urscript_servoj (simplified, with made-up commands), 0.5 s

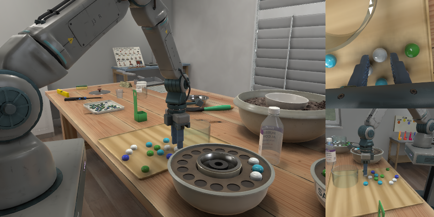R joints -34 49 7 97 -9 34 37, 480 337 37, 0 0 -100, 15 -99 0, 34. Torso joints 436. Camera 235 -447 398, 23 94 -27, 97 -25 -2
servoj([-0.5917, 0.8520, 0.1163, 1.6987, -0.1566, 0.5956, 0.6490])
rq_move(177)
set_torso([0.436])

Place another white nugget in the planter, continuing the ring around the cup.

servoj([-0.5954, 0.8837, 0.1107, 1.6921, -0.1594, 0.5712, 0.6505])
